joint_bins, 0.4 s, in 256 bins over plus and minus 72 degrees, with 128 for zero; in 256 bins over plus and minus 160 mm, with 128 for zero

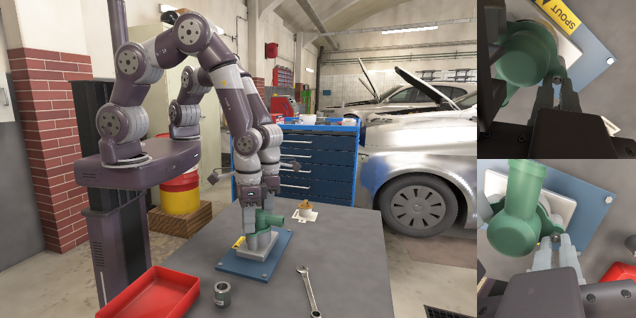R joints -1 25 33 104 -1 18 -19, 399 -183 95, 0 0 -100, 36 -93 0, 12. L joints -36 42 27 73 0 38 -123, 433 -85 94, 0 0 -100, -36 93 0, 12. Torso joints 792. Base. Camera 545 -829 433, -25 94 -23, 97 25 -2

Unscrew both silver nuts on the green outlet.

129 128 128 128 128 128 107 0 128 127 129 129 128 126 149 0 128 128 128 128
